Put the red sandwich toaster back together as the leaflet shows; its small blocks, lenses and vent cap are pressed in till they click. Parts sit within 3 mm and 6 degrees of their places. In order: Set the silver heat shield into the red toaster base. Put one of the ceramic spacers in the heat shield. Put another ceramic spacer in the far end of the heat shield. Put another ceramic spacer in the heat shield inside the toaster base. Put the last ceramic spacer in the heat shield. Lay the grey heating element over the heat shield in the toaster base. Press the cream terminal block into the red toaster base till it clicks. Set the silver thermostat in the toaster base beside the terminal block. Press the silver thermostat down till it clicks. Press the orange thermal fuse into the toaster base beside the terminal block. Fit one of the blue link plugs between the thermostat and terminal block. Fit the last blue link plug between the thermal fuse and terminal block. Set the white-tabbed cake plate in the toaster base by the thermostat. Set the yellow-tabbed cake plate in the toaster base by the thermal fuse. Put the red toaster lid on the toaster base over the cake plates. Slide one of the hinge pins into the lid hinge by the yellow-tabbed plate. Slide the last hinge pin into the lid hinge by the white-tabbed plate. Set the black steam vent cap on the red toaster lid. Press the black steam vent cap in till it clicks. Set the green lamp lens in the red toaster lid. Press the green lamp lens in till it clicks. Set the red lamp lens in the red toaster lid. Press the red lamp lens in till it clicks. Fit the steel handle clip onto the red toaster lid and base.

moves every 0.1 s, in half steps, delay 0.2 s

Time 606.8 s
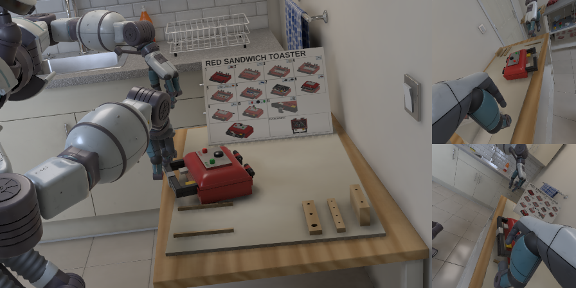C520 R450649610500600503519497598028t524525633i525592635m509555593e396608487 L442640738499600500426499567009t522463653i523421655m508446593e328581815

R508482400498538502500
R510482400498536500500
R507482402498536500500
R507482402498538500500
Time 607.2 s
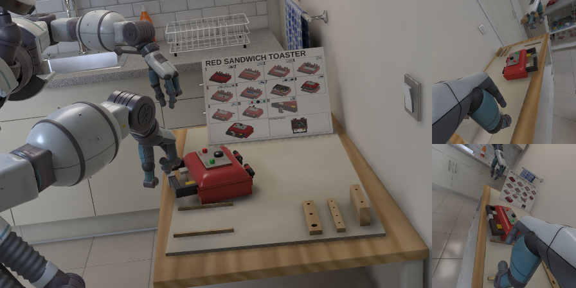C520 R451645588500600502546498589028t524525633i525592635m509555593e375597476 L442640738499600500426499567009t522463653i523421655m508446593e328581815

R509482404498536500500
R507484412498532502500
R505488430498526500500
R504490450498520500500
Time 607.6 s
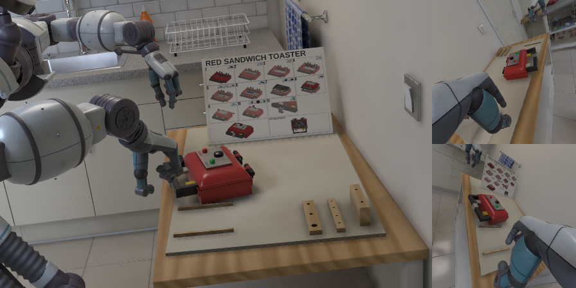C520 R453641567500600501568499574028t524525633i525592635m509555593e355585471 L442640738499600500426499567009t522463653i523421655m508446593e328581815

R504494476498510500500
R503498492
hold
hold
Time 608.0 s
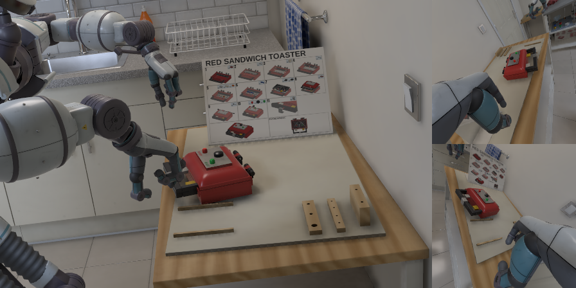C520 R454639558500600500576500565028t524525633i525592635m509555593e346579470 L442640738499600500426499567009t522463653i523421655m508446593e328581815

hold
hold
hold
hold
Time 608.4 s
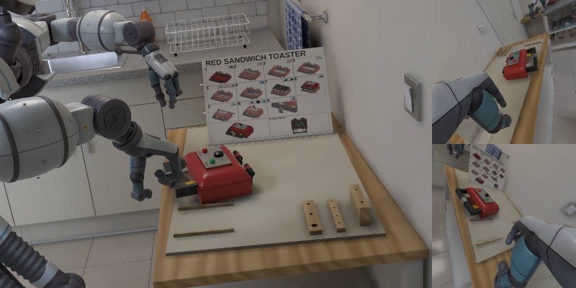C520 R454639558500600500576500565028t524525633i525592635m509555593e346579470 L442640738499600501426499567009t522463653i523421655m508446593e328581815

hold
hold
hold
hold
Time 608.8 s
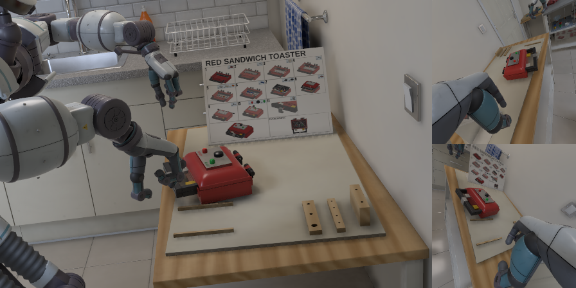C520 R454639558500600500576500565028t524525633i525592635m509555593e346579470 L442640738499600501426499567009t522463653i523421655m508446593e328581815

done
